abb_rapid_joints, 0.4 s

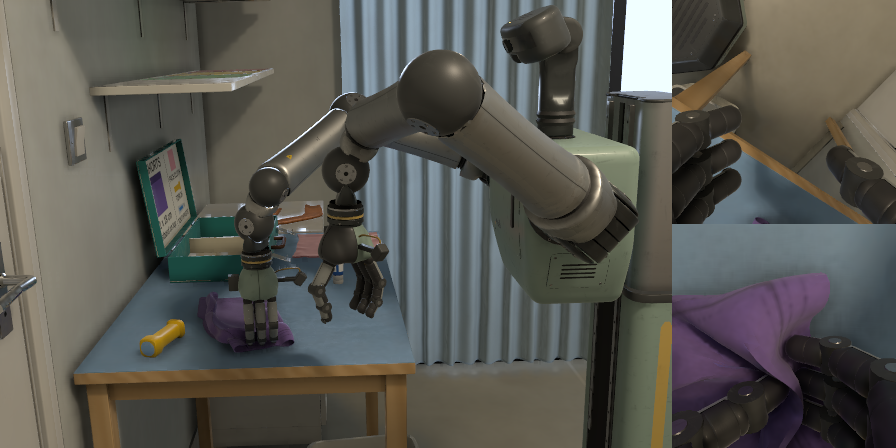R joints 112 10 -127 81 -60 26 61, 600 -80 800, 0 1 -100, -16 99 1, 1, tips 0 -6 139, 23 10 143, 0 13 145, -23 10 144. L joints 131 32 -112 124 -71 27 35, 432 129 932, 3 0 -100, 82 57 3, 54, tips 0 37 145, 23 -35 147, 0 -35 147, -23 -35 147. Torso joints 588. Base. Camera 440 1238 1352, 0 -97 -24, -100 0 -3
T_ROB_R: MoveAbsJ [111.8,10.2,-126.8,80.8,-60.3,26.3,61.5], vmax, fine, tool0;
T_ROB_R: g_MoveTo 1.4;
T_ROB_R: Set_thumb [0.0,-5.9,138.7];
T_ROB_R: Set_index [23.0,10.4,143.2];
T_ROB_R: Set_middle [0.0,13.2,144.5];
T_ROB_R: Set_ring [-23.0,10.1,143.9];
T_ROB_L: MoveAbsJ [131.3,31.7,-112.4,123.8,-71.1,27.0,34.7], vmax, fine, tool0;
T_ROB_L: g_MoveTo 54.1;
T_ROB_L: Set_thumb [0.0,36.7,145.3];
T_ROB_L: Set_index [23.0,-35.0,146.9];
T_ROB_L: Set_middle [0.0,-35.1,146.7];
T_ROB_L: Set_ring [-23.0,-35.2,147.0];
Set_torso [587.8];
Set_base [0.0,0.0,0.0];

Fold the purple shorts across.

T_ROB_R: MoveAbsJ [111.6,10.1,-126.9,80.7,-60.4,26.3,61.5], vmax, fine, tool0;
T_ROB_R: g_MoveTo 10.9;
T_ROB_R: Set_thumb [0.0,-15.4,143.9];
T_ROB_R: Set_index [23.0,15.0,146.3];
T_ROB_R: Set_middle [0.0,14.8,146.1];
T_ROB_R: Set_ring [-23.0,14.7,146.4];
T_ROB_L: MoveAbsJ [131.3,31.7,-112.4,123.8,-71.1,27.1,34.6], vmax, fine, tool0;
T_ROB_L: g_MoveTo 53.4;
T_ROB_L: Set_thumb [0.0,36.2,145.2];
T_ROB_L: Set_index [23.0,-34.6,146.9];
T_ROB_L: Set_middle [0.0,-35.4,146.6];
T_ROB_L: Set_ring [-23.0,-34.8,146.9];
